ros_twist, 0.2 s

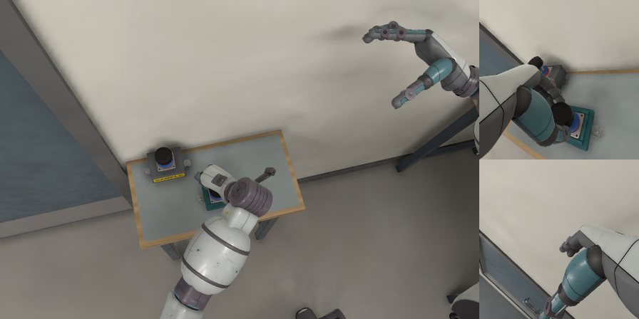R 569 -240 609, 16 99 -5, 96 -15 23, 119, tips 21 -14 152, 30 130 154, 6 130 155. L 634 100 86, 0 0 -100, -90 -44 0, 44, tips 22 -24 153, 34 -89 155, 9 -88 154. Camera 341 266 1284, 27 -21 -94, -48 -88 6

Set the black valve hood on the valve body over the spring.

right_twist: {linear: {x: 0.000, y: 0.000, z: 0.000}, angular: {x: 0.00, y: 0.00, z: 0.00}}
right_gripper: {position: 0.119}
right_thumb: {thumb_x: 0.000, thumb_y: 0.000, thumb_z: 0.000}
right_index: {index_x: 0.000, index_y: 0.000, index_z: 0.000}
right_middle: {middle_x: 0.000, middle_y: 0.000, middle_z: 0.000}
left_twist: {linear: {x: 0.000, y: 0.005, z: 0.001}, angular: {x: 0.01, y: 0.00, z: -1.76}}
left_gripper: {position: 0.029}
left_thumb: {thumb_x: 0.000, thumb_y: 0.000, thumb_z: 0.000}
left_index: {index_x: 0.000, index_y: 0.000, index_z: 0.000}
left_middle: {middle_x: 0.000, middle_y: 0.000, middle_z: 0.000}
